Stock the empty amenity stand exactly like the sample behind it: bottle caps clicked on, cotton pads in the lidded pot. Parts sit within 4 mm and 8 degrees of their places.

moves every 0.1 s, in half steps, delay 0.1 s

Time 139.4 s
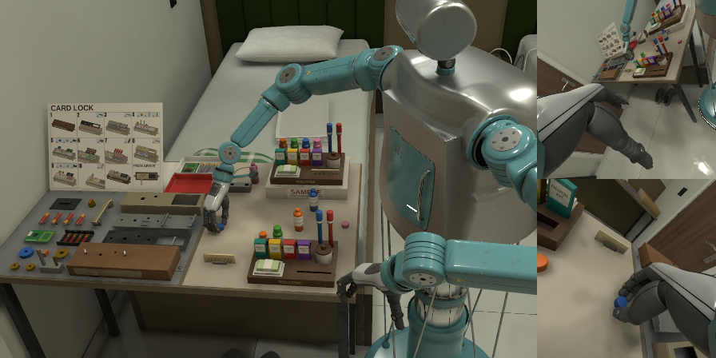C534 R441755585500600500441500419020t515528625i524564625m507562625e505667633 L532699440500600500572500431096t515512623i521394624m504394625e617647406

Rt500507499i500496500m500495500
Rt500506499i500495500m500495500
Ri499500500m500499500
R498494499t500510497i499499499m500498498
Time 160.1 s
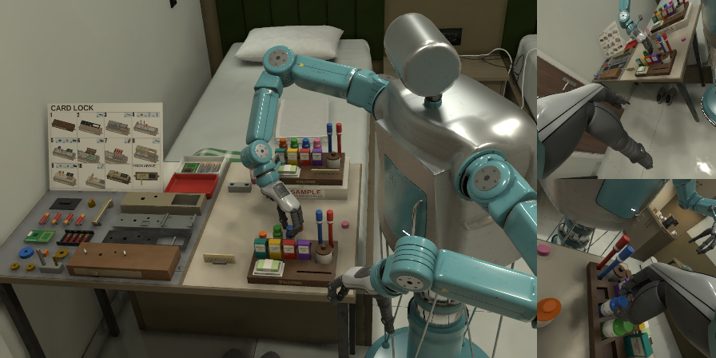C534 R494737553499600495562497421019t515529624i524564626m506562626e496651628 L528699438499600500572501431096t515512623i521394624m504394625e611666404

R500490500t500496500i500505500m500506500
R500480500
R500460500
R500440500
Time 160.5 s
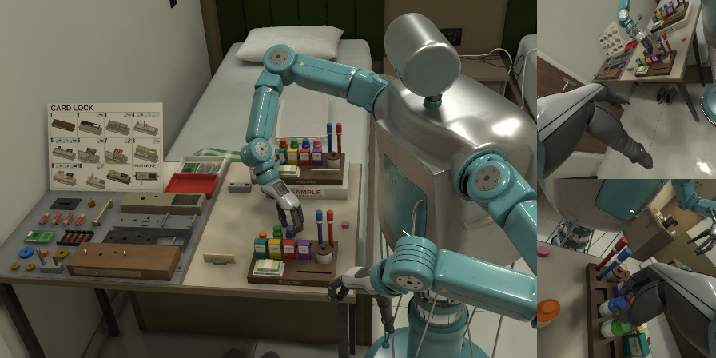C534 R494734553499600495562497421028t515526624i524568626m506568626e497649629 L528699438499600500572501431096t515512623i521394624m504394625e611666404

R500430500
R500428500
R500430500
R500436500
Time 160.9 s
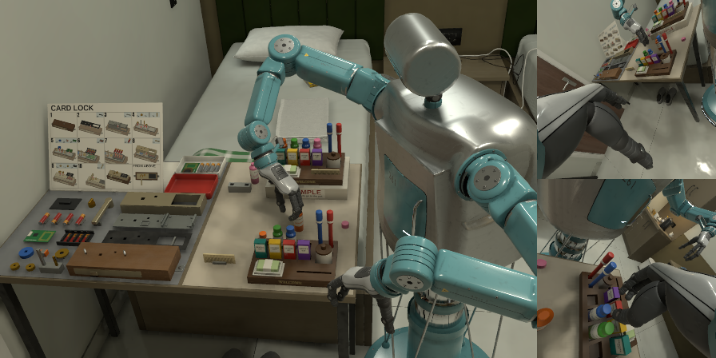C534 R494719553498600495562497421029t515525624i524569626m506569626e501642633 L528699438499600500572501431096t515512623i521394624m504394625e611666404

R500450500
R500468500
R500486500
hold
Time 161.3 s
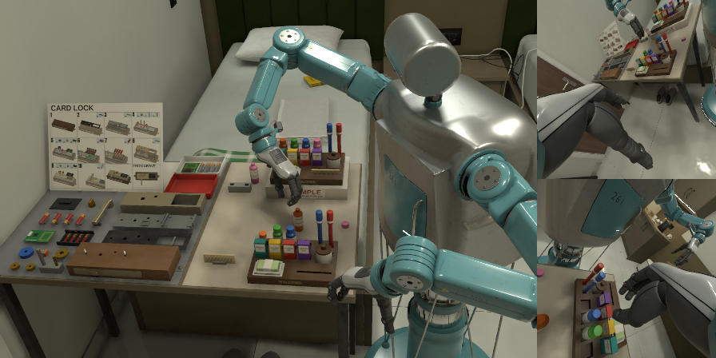C534 R494710553499600495562497421029t515525624i524569626m506569626e503640634 L528699438499600500572501431096t515512623i521394624m504394625e611666404

hold
R500500500
R500488500e502492501 L502488501e499494502
R500470500e505480503 L502470501e499484502
R502456501e507474504 L502456501e495484502
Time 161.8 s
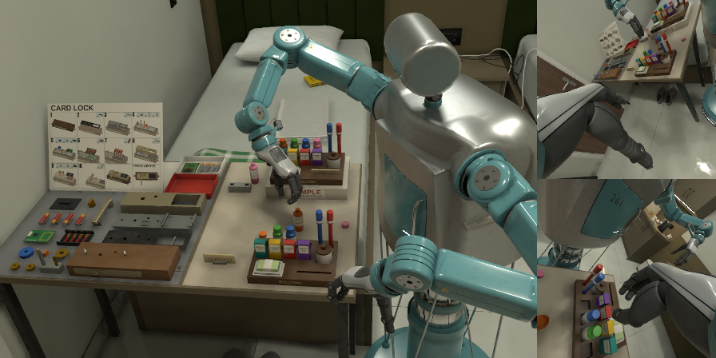C534 R494707553499600495562497421029t515525624i524569626m506569626e503638634 L528697438499600500572501431096t515512623i521394624m504394625e611665404

R502458501e507474504 L500456500e492488503
R498462499e505472503 L498462499e492486503
R498466499e504470500 L498466499e494486504
R500468500e503470499 L500468500e493488505
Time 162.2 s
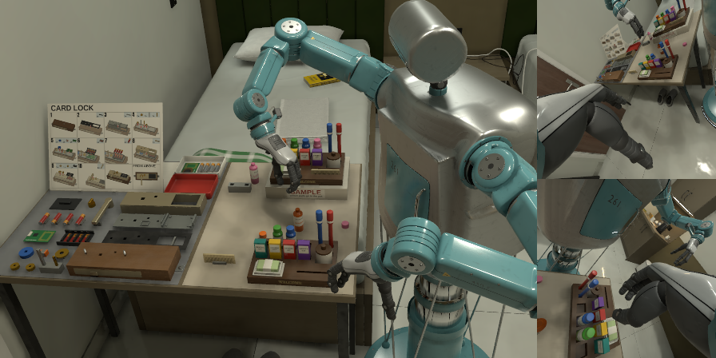C534 R494698553499600495562497421029t515525624i524569626m506569626e505632634 L528687438499600500572501431096t515512623i521394624m504394625e609662405

R500478500e502472496 L498478499e495488506
L498494499e498496504
R500502500
hold
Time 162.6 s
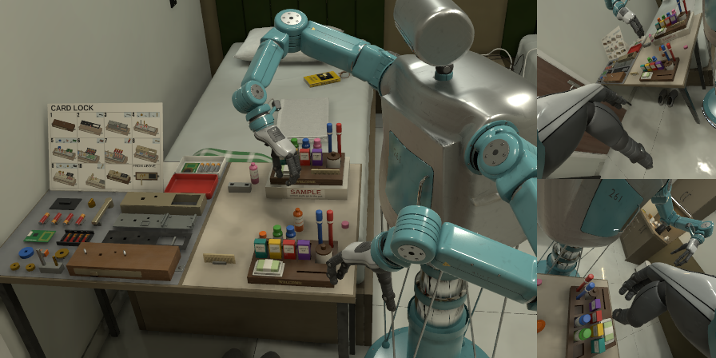C534 R494695553499600495562497421029t515525624i524569626m506569626e505628634 L528685438499600500572501431096t515512623i521394624m504394625e608661406

hold
hold
hold
R497500505502502501500
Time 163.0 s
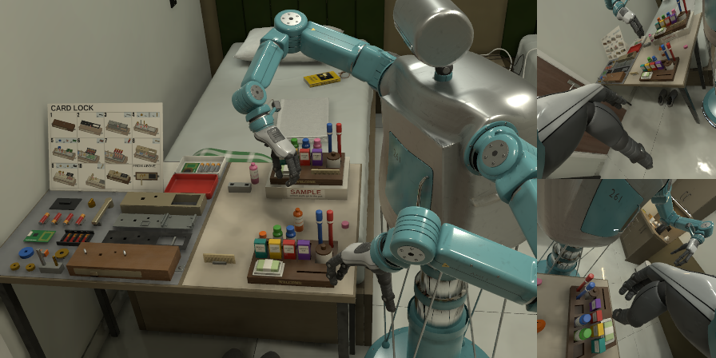C534 R494695553499600495562497421029t515525624i524569626m506569626e505628634 L528685438499600500572501431096t515512623i521394624m504394625e608661406

R491500518506506501500
R487502531510512503500
R480502544513518504500
R479502556518524504500
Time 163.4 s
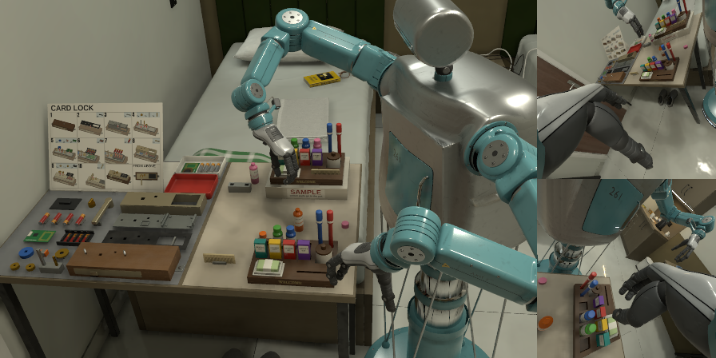C534 R492695558497600500557502418029t515525624i524569626m506569626e507627637 L527685438499600500572501431096t515512623i521394624m504394625e608661406

R475502568520528505500
R474500579521534506500
R477500587523540507500e542490541
R479502592524544505500e546492543
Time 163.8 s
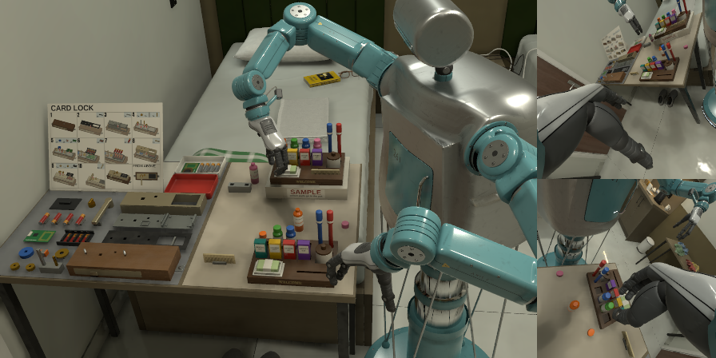C534 R487696574495599516536516408029t515525624i524569626m506569626e515626646 L527685438499600500572501431096t515512623i521394624m504394625e608661406

R482504594522548504500e549502545
R489508590520552505500e551514545
R493512586518556504500e551524545
R496516576515556505500e548532542
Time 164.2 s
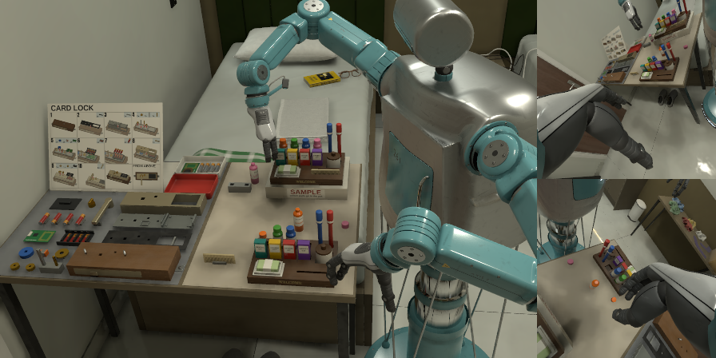C534 R484697594501595531501531405029t515525624i524569626m506569626e526629656 L527685438499600500572501431096t515512623i521394624m504394625e609661406

R499522564511556505500e546542538
R501528547506556505500e539554533
R500530531504554504500e529556523
R498532513502552505500e519562516
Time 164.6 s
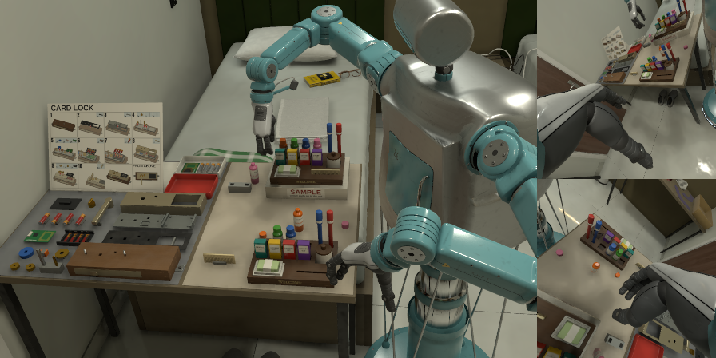C534 R484702606511593534462536415029t515525624i524569626m506569626e535640663 L527684438499600500572501431096t515512623i521394624m504394625e609660406

R496532496496548507500e509568509 L500500500
R492530480494544508500e504566502 Le502498501
R487526467491540509500e494564495
R483518449489536513500e484564488
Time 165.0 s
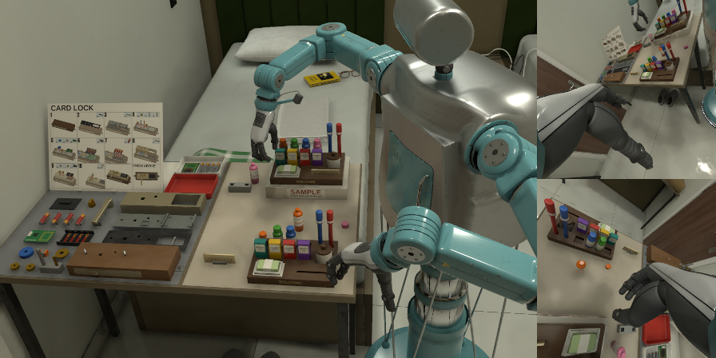C534 R483708604517595526434531432029t515525624i524569626m506569626e535654663 L528684438499600500572501431096t515512623i521394624m504394625e609661406

R480512441489532513500e476558481
R479502438489528513500e470548476
R480496437487524513500e469540473
R483492436487520513500e469532473
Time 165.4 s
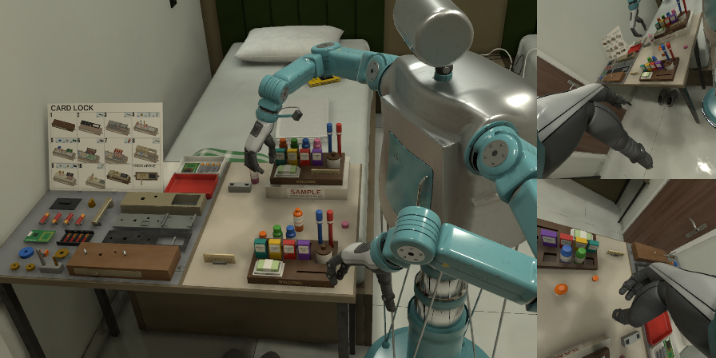C534 R478710591513598515417519447029t515525624i524569626m506569626e529665658 L528684438499600500572501431096t515512623i521394624m504394625e608661406

R483490440488516514500e469524473
R485486445488514514500e472518475
R488484452489510513500e477514480
R491486460491508509500e477508480
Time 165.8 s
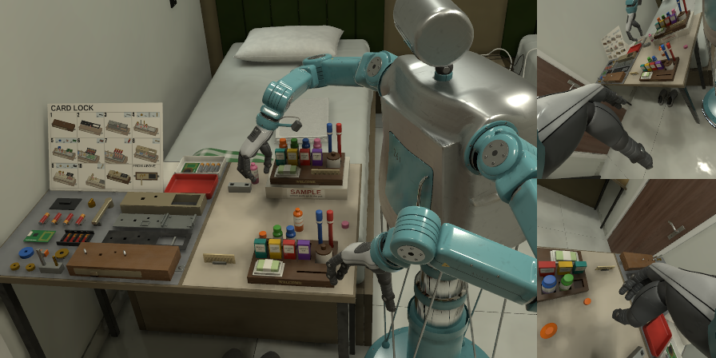C534 R474708579505600505410506456029t515525624i524569626m506569626e523669653 L528684438499600500572501431096t515512623i521394624m504394625e608661406

R493488470492506507500e483506485
R496492480e489504490
R498496490496502503500e497502496
Re500498500
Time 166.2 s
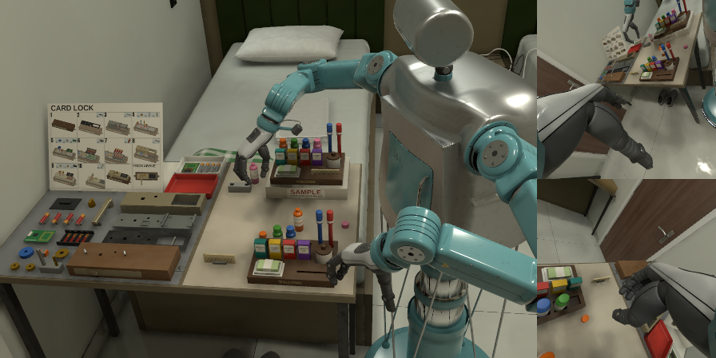C534 R473706573501600500409501459029t515525624i524569626m506569626e520670650 L527685438499600500572501431096t515512623i521394624m504394625e608661406

hold
R500500500
hold
R500502500t500498500i499502500m500502500
R500512500
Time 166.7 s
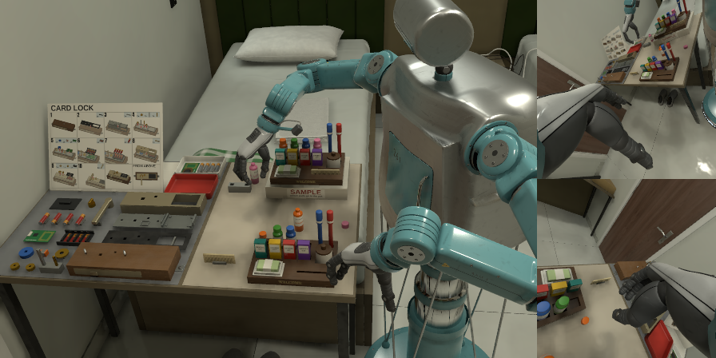C534 R473706572500600500408500460029t515525624i524569626m506569626e520670651 L528685438499600500572501431096t515512623i521394624m504394625e608661406

R500530500
R500550500
R502572501
R502592501
